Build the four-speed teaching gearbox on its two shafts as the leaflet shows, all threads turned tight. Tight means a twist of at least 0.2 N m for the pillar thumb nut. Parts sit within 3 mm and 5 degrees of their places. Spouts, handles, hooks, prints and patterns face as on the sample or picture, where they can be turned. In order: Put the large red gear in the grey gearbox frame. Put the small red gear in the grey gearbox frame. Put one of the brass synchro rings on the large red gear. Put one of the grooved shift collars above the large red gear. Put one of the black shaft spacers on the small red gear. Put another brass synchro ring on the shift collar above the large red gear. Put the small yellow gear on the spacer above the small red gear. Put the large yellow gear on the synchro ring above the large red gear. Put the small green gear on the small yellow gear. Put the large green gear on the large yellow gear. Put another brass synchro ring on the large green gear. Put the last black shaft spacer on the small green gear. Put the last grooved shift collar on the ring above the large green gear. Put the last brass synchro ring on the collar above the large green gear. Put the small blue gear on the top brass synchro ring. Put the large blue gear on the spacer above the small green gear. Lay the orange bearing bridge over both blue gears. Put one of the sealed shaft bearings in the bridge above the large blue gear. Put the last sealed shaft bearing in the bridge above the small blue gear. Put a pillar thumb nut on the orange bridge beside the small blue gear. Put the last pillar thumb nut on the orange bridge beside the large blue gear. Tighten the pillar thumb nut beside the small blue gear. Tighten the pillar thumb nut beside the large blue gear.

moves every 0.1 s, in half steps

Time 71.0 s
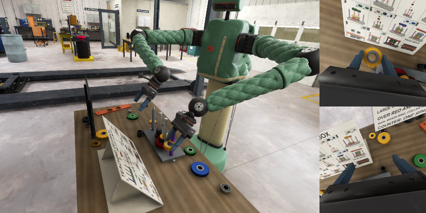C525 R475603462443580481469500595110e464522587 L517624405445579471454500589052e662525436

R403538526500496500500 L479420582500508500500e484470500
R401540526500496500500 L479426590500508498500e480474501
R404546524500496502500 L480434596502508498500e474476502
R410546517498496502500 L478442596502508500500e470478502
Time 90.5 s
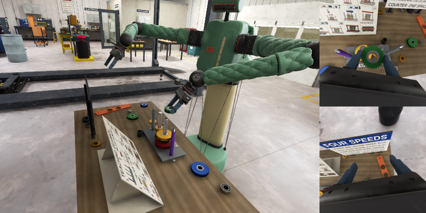C525 R415571539447579468448500585094e449510683 L519604458440580491485501599061e669517436

Re495504482 L427480539501498504500e410502505
L449502528
L471524520
L485520508
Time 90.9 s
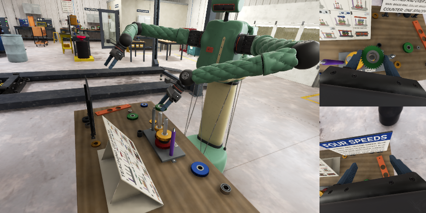C525 R415571539447579468448500585094e449510683 L506606464439579490485500599061e656519437

L497520505
hold
L504498501
hold
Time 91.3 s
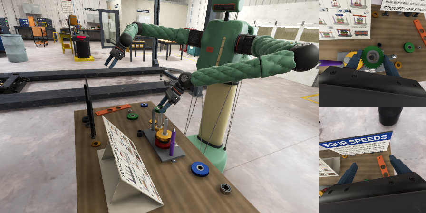C525 R415571539447579468448500585094e449510683 L506608465439579490485500599061e654521437

hold
L504502499
L506510497
L506516497
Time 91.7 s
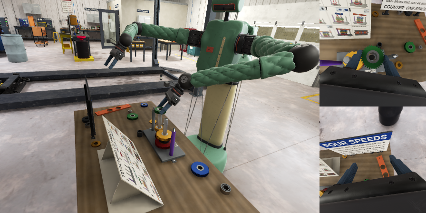C525 R415571539448579468448500585094e449510683 L506610464439579490485500599061e654522437

L506518499e482516503
L504524501500500502500e480518503
L504534499e480526503
L504556499e480538503
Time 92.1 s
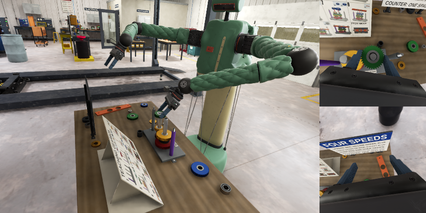C525 R415571539447579468448500585094e449510683 L506616464439579491485500599061e654526437

L504572501e475554506
L504570501e479548505
L504560501
L504540501
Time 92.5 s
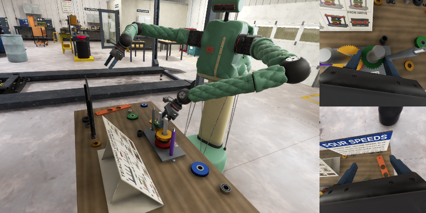C525 R415571539448579468448500585094e449510683 L506631464439579491485500599061e651535438

L504520501
L504506501
L504500499500500500510
L504496499500500500505
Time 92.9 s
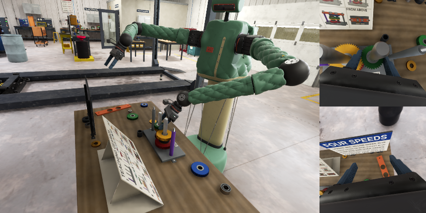C525 R415571539447579468448500585094e449510683 L506635464439579491485500599062e651538438

hold
hold
hold
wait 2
L510488503
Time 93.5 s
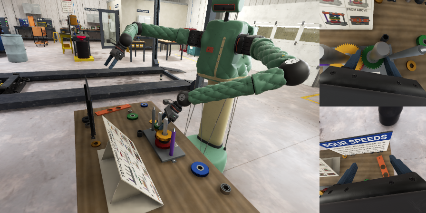C525 R415571539447579468448500585094e449510683 L506635464439579491485500599066e651538438

L519476503
L533456505e521472495
L546440510e533460493
L552436511
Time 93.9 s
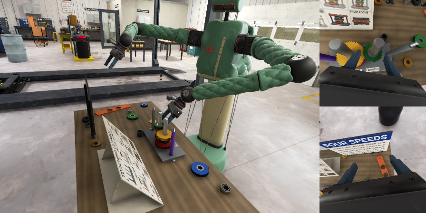C525 R415571539447579468448500585094e449510683 L512627465439578491485500599066e658533437

L548438513
L535448515
L521460521e506480499
L513460536e494478499
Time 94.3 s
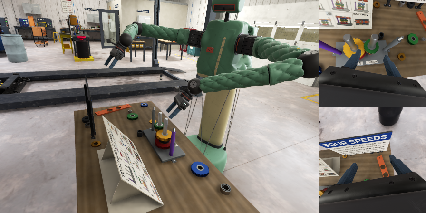C525 R415570539447579468448500585094e449510683 L519617468439578490485500599066e666527436

Re496504484 L511448551
L514450553e488484500
Re497492480 L511448549
L513472536
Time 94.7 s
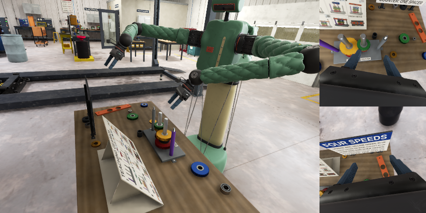C525 R415571539448579468448500585094e449511683 L521607477439579490484500599066e666523436

L507476521
L503490510
hold
hold
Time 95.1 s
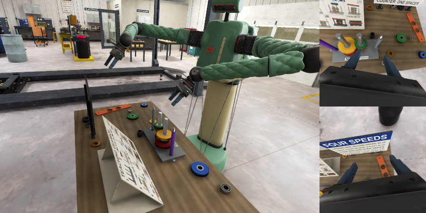C525 R415571539447579468448500585094e449510683 L522604481439579491485500599066e666522436

hold
hold
B500497501
B500493504
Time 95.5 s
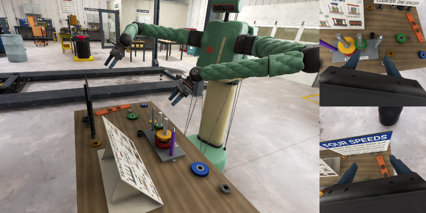C525 R415571539447579468448500585094e449510683 L522604481439579491484500599066e666522436

B500488508
B500483510
B500477513
B500473516
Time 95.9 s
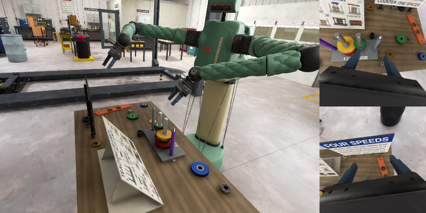C525 R412571537449579466445500583094e442510682 L521604483439579489481500598066e666522442

B501469519
B501464521
B501460524
B501456527
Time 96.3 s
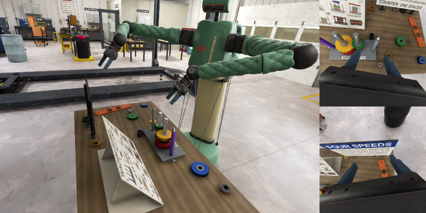C525 R407571532451579462439500579094e428510680 L519604486440579484475500597066e666522454

B501453528
B501449530
B501446532
B502444533
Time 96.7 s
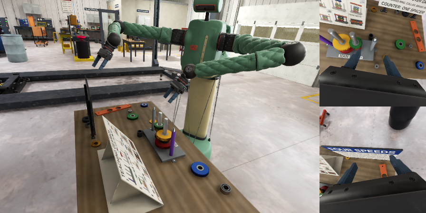C525 R400571526455579458432500574094e408510675 L516604490442579479466500594066e665522471

B502441535
B502441535
B501441535
B501440536
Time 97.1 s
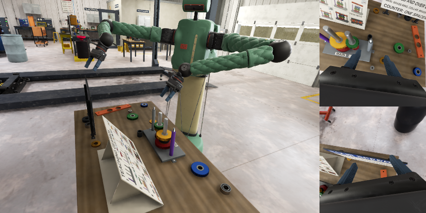C525 R392571518459579454425500566094e385510667 L511604495444579473456500590066e662522491

B502438537
B502439536
B502439536
B502441535
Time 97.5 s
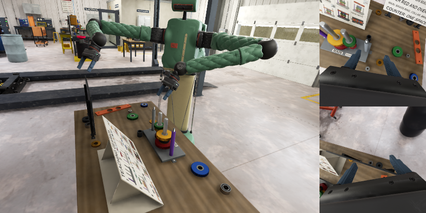C525 R385571510465579449418500558094e362510656 L506604499448579467447500585066e657522512

B502443534
B502443534
B501447532
B501450530
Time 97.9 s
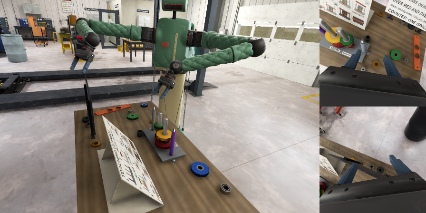C525 R380571501470579446413500550094e343510644 L502604502451579462439500579066e650522530

B501453528
B501456526
B501460523
B501463522
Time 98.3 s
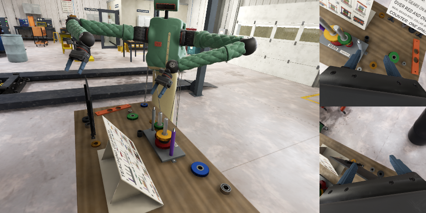C525 R377571494473579444410500544094e328510634 L498604504454579459434500575066e643522544

B500469519
B500473516
L505496503 B500478513
B501482511
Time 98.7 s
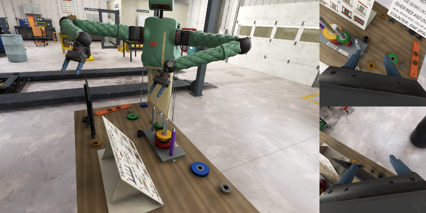C525 R375571489476579443408500539094e319510626 L495604505456579457430500571066e639522552

B500487508
B500493504
B500497502
B501494506
